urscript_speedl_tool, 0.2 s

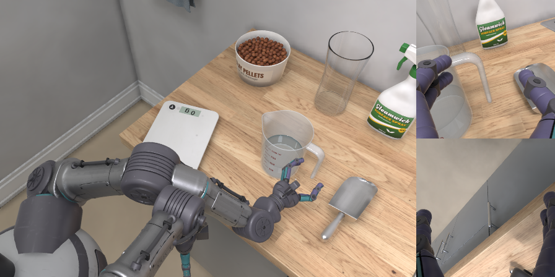R -52 680 241, 0 100 0, -7 0 100, 83, tips 0 -50 96, 8 49 97, -8 49 97. L 198 682 403, 74 9 67, 62 31 -72, 52, tips 0 32 96, 8 -31 97, -8 -31 97. Camera 838, -1 81 59, 100 2 0

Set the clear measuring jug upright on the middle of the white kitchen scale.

speedl(in_tool([-0.002, 0.000, 0.089, 0.00, 0.00, 0.00]), a=5) # right
rq_move(0) # right
set_thumb([0.000, 0.000, 0.000]) # right
set_index([0.000, 0.000, 0.000]) # right
set_middle([0.000, 0.000, 0.000]) # right
speedl(in_tool([-0.084, 0.029, 0.009, 0.00, 0.00, 0.00]), a=5) # left
rq_move(95) # left
set_thumb([0.000, 0.000, 0.000]) # left
set_index([0.000, 0.000, 0.000]) # left
set_middle([0.000, 0.000, 0.000]) # left
